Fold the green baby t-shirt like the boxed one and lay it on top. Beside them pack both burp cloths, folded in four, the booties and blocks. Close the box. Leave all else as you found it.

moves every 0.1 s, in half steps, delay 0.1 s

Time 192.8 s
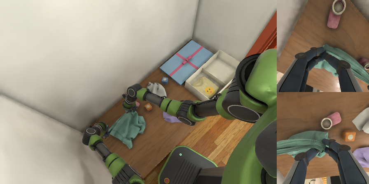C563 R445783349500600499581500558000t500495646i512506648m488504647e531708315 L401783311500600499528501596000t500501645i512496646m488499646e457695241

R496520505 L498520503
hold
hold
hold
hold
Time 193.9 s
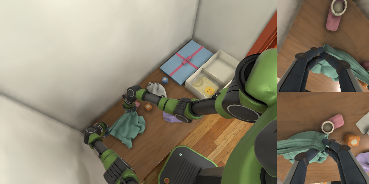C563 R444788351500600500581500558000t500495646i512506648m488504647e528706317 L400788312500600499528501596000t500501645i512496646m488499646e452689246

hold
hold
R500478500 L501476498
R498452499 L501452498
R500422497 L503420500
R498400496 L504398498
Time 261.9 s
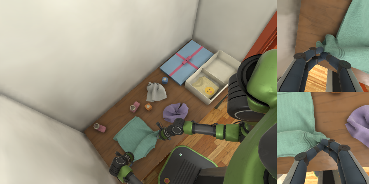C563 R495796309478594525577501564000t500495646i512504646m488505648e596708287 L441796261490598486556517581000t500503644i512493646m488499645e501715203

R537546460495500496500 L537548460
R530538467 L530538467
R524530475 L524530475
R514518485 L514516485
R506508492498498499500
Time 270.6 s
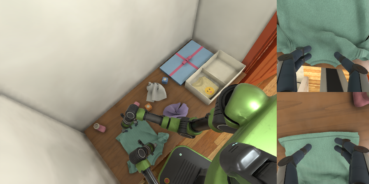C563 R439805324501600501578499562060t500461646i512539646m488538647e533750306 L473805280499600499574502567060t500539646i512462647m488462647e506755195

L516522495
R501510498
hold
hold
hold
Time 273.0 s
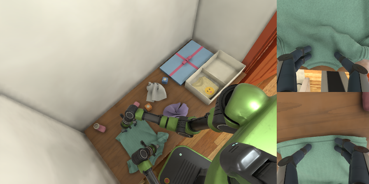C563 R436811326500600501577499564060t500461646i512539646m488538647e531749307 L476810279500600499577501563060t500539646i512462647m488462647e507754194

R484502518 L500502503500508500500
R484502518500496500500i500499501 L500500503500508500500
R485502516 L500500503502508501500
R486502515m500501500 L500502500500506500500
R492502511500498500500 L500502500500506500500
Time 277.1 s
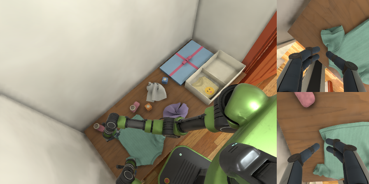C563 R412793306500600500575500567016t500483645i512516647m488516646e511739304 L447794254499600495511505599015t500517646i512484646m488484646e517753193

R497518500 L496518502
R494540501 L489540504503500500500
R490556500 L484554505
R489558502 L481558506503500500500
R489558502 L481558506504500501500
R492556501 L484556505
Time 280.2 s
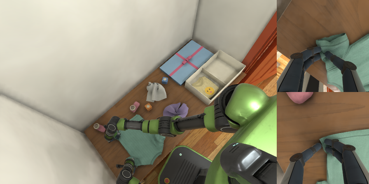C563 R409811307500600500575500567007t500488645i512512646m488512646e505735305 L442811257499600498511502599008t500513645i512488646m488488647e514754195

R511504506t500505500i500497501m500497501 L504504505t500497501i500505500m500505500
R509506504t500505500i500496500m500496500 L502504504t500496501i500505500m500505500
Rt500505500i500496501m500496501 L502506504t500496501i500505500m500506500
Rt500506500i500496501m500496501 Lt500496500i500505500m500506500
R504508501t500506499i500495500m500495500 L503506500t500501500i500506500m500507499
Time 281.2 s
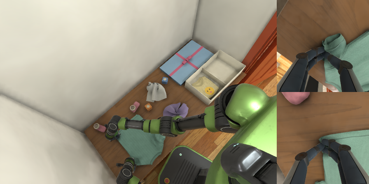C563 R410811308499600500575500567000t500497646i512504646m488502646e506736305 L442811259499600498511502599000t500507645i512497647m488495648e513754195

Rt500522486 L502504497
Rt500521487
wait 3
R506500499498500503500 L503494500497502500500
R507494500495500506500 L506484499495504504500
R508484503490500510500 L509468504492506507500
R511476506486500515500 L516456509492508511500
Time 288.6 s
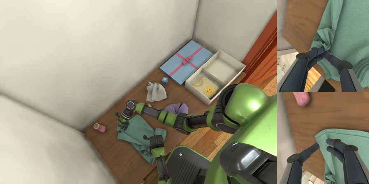C563 R424797317472591469558541570018t500482645i512517646m488517647e528747311 L473806282462586466537548579000t500506645i512497646m488495648e501755202

R488492463526470485500
R488494463526472485500
R486496462526472485500
R486500462528472483500
R485506464526472485500
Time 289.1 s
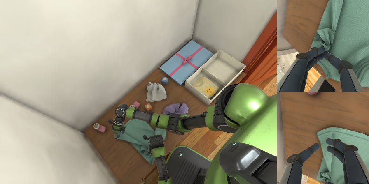C563 R421796310489598484544519588018t500482645i512517646m488517647e517743309 L473806282462586466537548579000t500506645i512497646m488495648e501755202

R486522469521476488500
R488538473516482492500
R492544481511488496500
R495536486508492499500
R498522493
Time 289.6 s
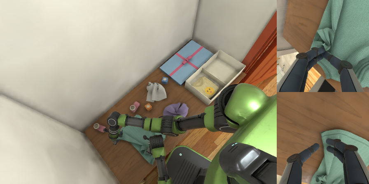C563 R418802304499600498530502595018t500482645i512517646m488517647e508738306 L473806282462586466537548579000t500506645i512497646m488495648e501755202

hold
hold
hold
hold
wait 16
R501502498 L496490495502500497500
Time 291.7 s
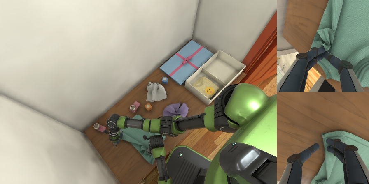C563 R417805303499600500528500596018t500482645i512517646m488517647e507737305 L473806282462586466537548579000t500506645i512497646m488495648e501755202

R501506498 L492484491506500492500
R501512498 L486484485510500487500
R502514497 L483490482512500484500
R504518498 L483500482514500485500
R503516500 L484508485511500488500
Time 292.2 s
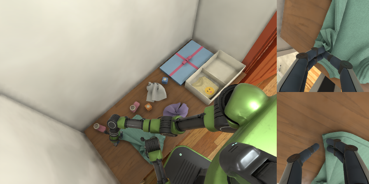C563 R417807303499600500528500596018t500482645i512517646m488517647e507737305 L471804280469590471541541582000t500506645i512497646m488495648e502755199

L491510488508500493500
R502504501 L496506495
hold
hold
hold
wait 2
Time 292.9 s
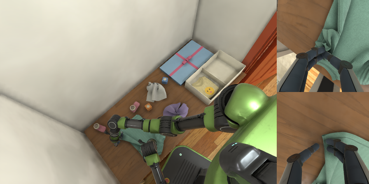C563 R417809303499600500528500596018t500482645i512517646m488517647e507736305 L469806279473593475542535584000t500506645i512497646m488495648e503755196

R501502498
R501504498
R501506498
R503506500
R503506500
R503506500
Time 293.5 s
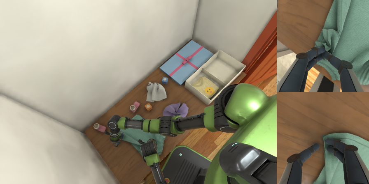C563 R417810303499600500528500596018t500482645i512517646m488517647e506736305 L469806279473593475542535584000t500506645i512497646m488495648e503755196

R503506500
R503506500
Ri500501501
hold
Rm500501501
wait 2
Rt500504501i500496501m500497501
R503504500m500496501
R502504501t500505500i500496500
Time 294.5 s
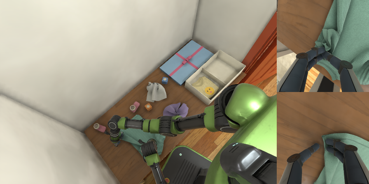C563 R417811303499600500528500596016t500483645i512516646m488516646e506736305 L469806279472593475542535584000t500506645i512497646m488495648e503755196

R503506502t500506499i500495500m500495500
R503504502t500506499i500495500m500495500
Rt500505500i500496500
R504504501t500504500i500496500m500496500
Rt500504500i500496500m500496500
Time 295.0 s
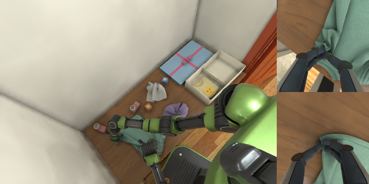C563 R417811304499600500528500596000t500491645i512508646m488509646e506736306 L469806279473593475542535584000t500506645i512497646m488495648e503755196

Rt500505500
Rt500506500i500496501m500496501
R504506498t500506499i500500501
Rt500502499m500495500
Rt500508496i500495498m500496498
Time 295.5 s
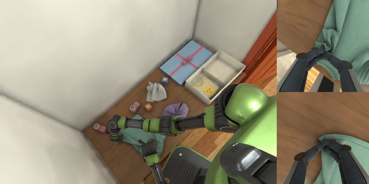C563 R417811304499600500528500596000t500493647i512507647m488505647e506736306 L469806278472593475542535584000t500506645i512497646m488495648e503755196

Rt500517492i500488495m500490495
Rt500524486i500482491m500484491
Rt500526484i500480490m500482491
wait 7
R503500500500502497500 L496490495501498496500
R501496498500504497500 L490478490503496492500
R498488499500508500500 L480464483504494488500
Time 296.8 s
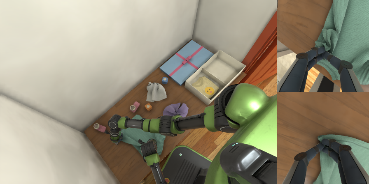C563 R418811304499600500529500596000t500495646i512506647m488503646e506736306 L469805278474593475542534584000t500506645i512497646m488495648e504755196

R496482499500512500500 L475458476505492484500
R494480501500516500500 L468460469507490480500
R492482501500520500500 L463468462508488479500
R489488502500522500500 L458484459512486481500
R486494502500524500500 L455496456515484486500
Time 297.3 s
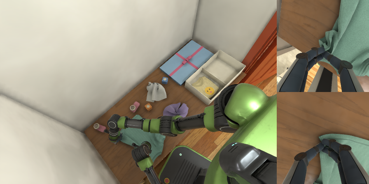C563 R416808304500600500537500593000t500495646i512506647m488502646e507737306 L463798273486597478541526588000t500506645i512497646m488495648e505755196

R483498502500524500500 L454508455517484490500
R483498502499524502500 L455512456518486493500
R482498504500526503500 L457518458515486496500
R482500504502528501500 L459524462512486497500
R485502504500528500500 L464530465510488497500
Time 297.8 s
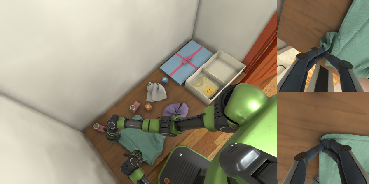C563 R412807305500600500554501584000t500495646i512506647m488502646e506736305 L453799264497599489532511594000t500506645i512497646m488495648e511754194

R486504502500524500500 L470532470508490499500
R489502502499520502500 L477528478506492499500
R493500502500514503500t500524486 L486520485
R499490504495510506500 L495502494499498504500
R507480508489506512500 L503484502493502510500
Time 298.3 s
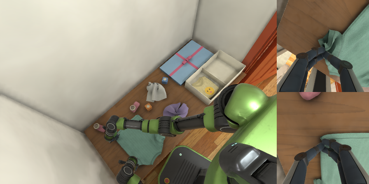C563 R409808306499600500567501574000t500496645i512506647m488502646e505736305 L447805259499600495526505597000t500506645i512497646m488495648e513754195

R515468514483504520500 L514470511486508515500
R526464519476504525500 L523462520484510518500
R532466527475504526500 L532462527483512520500
R536472532475504526500 L538468533482510517500
R538480533476504525500 L541476536482510517500
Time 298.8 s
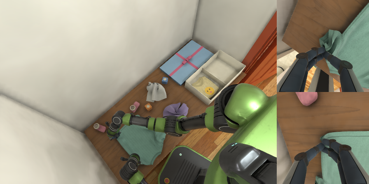C563 R412802308486598488569519570000t500496645i512506647m488502646e516742307 L449800261489598487529516594000t500506645i512497646m488495648e512754193

R538488533478504523500 L544484538484510515500
R538494533479502522500 L546492539485510514500
R538500533479502522500 L546498539485508514500
R536506532479502522500 L547506538485508514500
R536512529479504522500 L544512538485508514500
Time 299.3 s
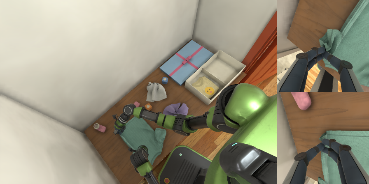C563 R419800315469591472565542564000t500496645i512506647m488502646e528748309 L458797269476594476533531589000t500506645i512497646m488495648e507754192

R534518528479502522500 L544518535483508512500
R531524526479502522500 L540526533483508512500
R524528521482502517500 L534532528486510509500
R516528515486504512500 L526536522490510507500
R510524507 L518532513493508502500
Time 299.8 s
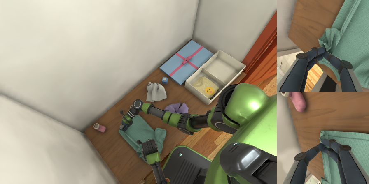C563 R426804321455579460558561554000t500496645i512506647m488502646e534750311 L466801276465588466535545582000t500506645i512497646m488495648e503755198

R506520502495502504500 L511526506
R504512501 L506516502498502499500
hold
hold
hold
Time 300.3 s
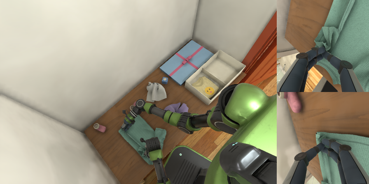C563 R427807322451576457557565551000t500496645i512506647m488502646e534749312 L469806278463586464537549579000t500506645i512497646m488495648e502755200

hold
hold
hold
hold
hold
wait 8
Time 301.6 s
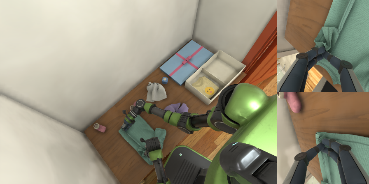C563 R427808322451576457557565551000t500496645i512507647m488502646e534749312 L469806278463586465537549579000t500506645i512497646m488495648e502755200

hold
hold
hold
hold
hold
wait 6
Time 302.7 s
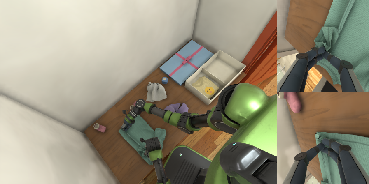C563 R427808322451576457557565551000t500496645i512507647m488502646e534749312 L469806278463586465537549579000t500506645i512497646m488495648e502755200

hold
hold
hold
hold
hold
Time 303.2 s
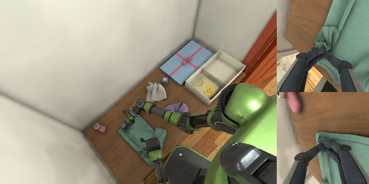C563 R427808322451576457557565551000t500496645i512507647m488502646e534749312 L469806278463586465537549579000t500506645i512497646m488495648e502755200

hold
hold
hold
hold
hold
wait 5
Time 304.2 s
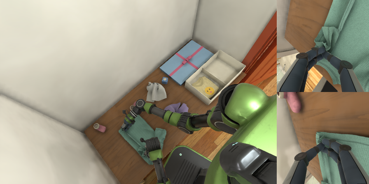C563 R427808322451576457557565551000t500496645i512507647m488502646e534749312 L469806278463586465537549579000t500506645i512497646m488495648e502755200

hold
hold
hold
hold
hold
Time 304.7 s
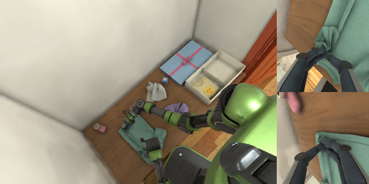C563 R427808322451576457557565551000t500496645i512507647m488502646e534749312 L469806278463586465537549579000t500506645i512497646m488495648e502755200

hold
hold
hold
hold
hold
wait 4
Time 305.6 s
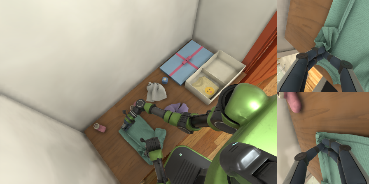C563 R427808322451576457557565551000t500496645i512507647m488502646e534749312 L469806278463586465537549579000t500506645i512497646m488495648e502755200

hold
hold
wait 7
R505498504
R511498508 L503500502
R513498512
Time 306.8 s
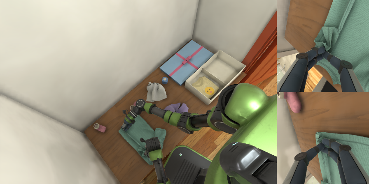C563 R427807323451576457557565551000t500496645i512507647m488502646e534749312 L469806278463586465537549579000t500506645i512497646m488495648e502755200

R516498512 L505500504
R515498514 L506502502
R515498514
hold
hold
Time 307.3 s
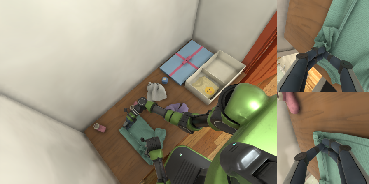C563 R430807326451576457557565551000t500496645i512507647m488502646e536750313 L469807279463586465537549579000t500506645i512497646m488495648e502755200

R503498500
hold
hold
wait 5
R501496498t500521487i500482491m500487492 L503498500t500479488i500515492m500519490
R501494498t500509494i500492495m500497497 L503496500t500491494i500504496m500508495
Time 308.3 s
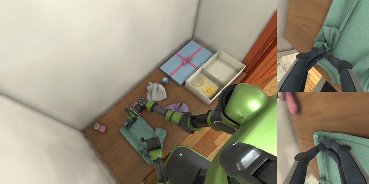C563 R430807326451576457557565551000t500496645i512507647m488502646e536750313 L469807279463586465537549579000t500506645i512497646m488495648e502755200

R501492498t500493499i500505499m500509500 L501494498t500506499i500491499m500494498
R501492498t500486500i500510499m500514501 L500494500t500512501i500487500m500488499
R501492498t500485501i500511500m500513502 Lt500514502i500485502m500488500
R501492498t500490501i500507501 L500492500t500509502i500491502m500492501
R503482502t500497501 L504482501t500503500
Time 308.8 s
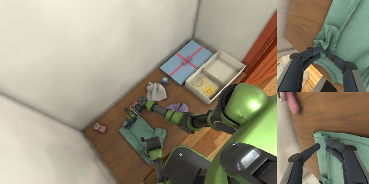C563 R430806326451576457557565551015t500483645i512516646m488515646e536750313 L469806279463586465537549579016t500517645i512484646m488484646e502755200

R510468507 L508468503i500499500
R518452513502500497500 L514450511501502498500
R525442516505500494500 L519440514504506495500
R530440520514500485500 L524438515507512488500
R532446521520500477500 L526446512511518478500i500501500
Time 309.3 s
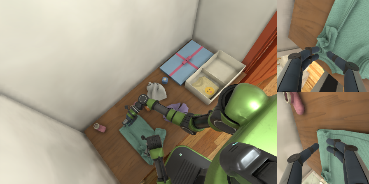C563 R433798328453578459558562552018t500482646i512517647m488517647e539751312 L472797281464587467540547579019t500518645i512483647m488483647e501755202

R536454519526500472500 L530454510513522472500
R538460519528500469500 L533460510513522470500
R542466517527500470500 L535468506512522471500
R542474517525500474500 L534476505512520474500
R536484515520500477500 L530486503511516478500
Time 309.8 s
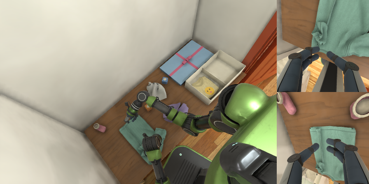C563 R442789333471592475569539562018t500482646i512517647m488517647e541752310 L479788284478595479560530575018t500518645i512483647m488483647e501755202

R528490509516500482500 L524492501508512483500
R516496505 L517498500
R509498502
L503500500501502498500
hold
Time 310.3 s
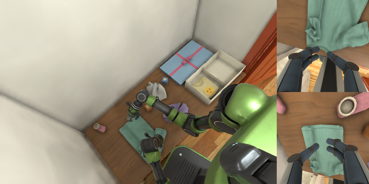C563 R446788335480596483572526564018t500482646i512517647m488517647e542752309 L483787284486598485567521571018t500518645i512483647m488483647e502755201

R501498498
hold
R504498501501500498500 L505500506
R507500508502500497500 L514500521502502497500
R512502517506500492500 L526502542505504494500
R519504524510500490500 L537504560509506492500
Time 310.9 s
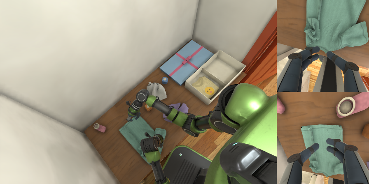C563 R447788336481597483572525564018t500482646i512517647m488517647e542752309 L483787286486598485568520571018t500518645i512483647m488483647e501755202

R523508530511500488500 L543510572510508490500
R524512531512500487500 L547514578511508488500
R526518532514500485500 L547520578511508488500
R524524531515500484500 L545528576514510488500
R524536528514500485500 L542540571513510490500
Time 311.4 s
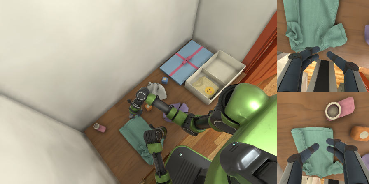C563 R452791343491599492574512566018t500482646i512517647m488517647e541751310 L493791302494600493573510568018t500518645i512483647m488483647e499754213

R520550523512500487500 L536552565510508490500
R517562518510500490500 L528562549509506492500
R510570510508500493500 L520568530
R505566504 L512564514505502496500
R503554500 L506552505
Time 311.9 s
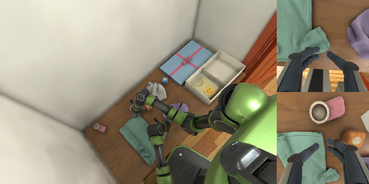C563 R456802347499600499575502567018t500482646i512517647m488517647e540751310 L500801314499600499577501564018t500518645i512483647m488483647e499754218

R501536498 L502536501
R501518498 L500520497
L500508497
R501500498
hold
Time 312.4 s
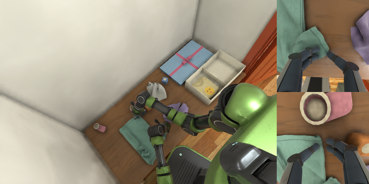C563 R456810347499600500575501567018t500482646i512517647m488517647e541751310 L500809314500600500577500564018t500518645i512483647m488483647e499754218

hold
R501500498
R501502498 L501502498
R501504498
R500504497 L501504498
R500506497 L501504498
R500506497
